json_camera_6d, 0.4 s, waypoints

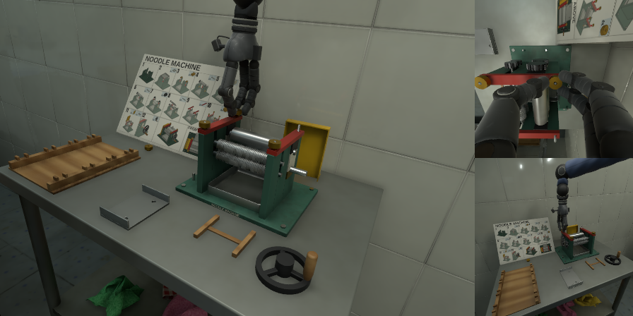R -1 -132 752, -10 91 41, 56 -29 77, 14, tips 0 -19 178, 15 18 178, -15 17 178. Camera 1193, 8 -91 -42
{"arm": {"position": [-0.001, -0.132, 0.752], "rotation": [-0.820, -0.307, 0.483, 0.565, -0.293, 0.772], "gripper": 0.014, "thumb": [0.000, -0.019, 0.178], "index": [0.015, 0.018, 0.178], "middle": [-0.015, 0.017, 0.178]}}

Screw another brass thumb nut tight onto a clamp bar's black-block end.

{"arm": {"position": [0.002, -0.135, 0.750], "rotation": [-0.982, -0.014, -0.188, -0.165, -0.424, 0.890], "gripper": 0.028, "thumb": [0.000, -0.027, 0.177], "index": [0.015, 0.025, 0.178], "middle": [-0.015, 0.025, 0.178]}}
